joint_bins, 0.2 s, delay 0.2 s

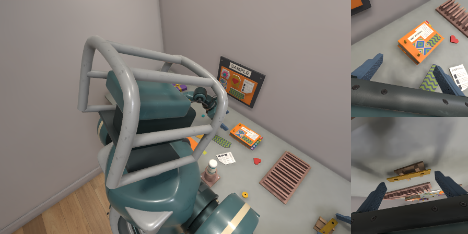R joints 76 78 -98 68 -39 74 76, 429 -459 30, 13 67 -73, -98 19 1, 105. L joints 46 40 -47 106 -116 64 -6, 526 93 83, 41 -57 -71, -81 -59 0, 110. Torso joints 337. Base. Camera -54 -208 774, 42 53 -73, 75 -66 -4

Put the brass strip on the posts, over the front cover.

128 128 128 128 128 128 128 243 128 128 128 128 128 128 128 255 128 128 128 128
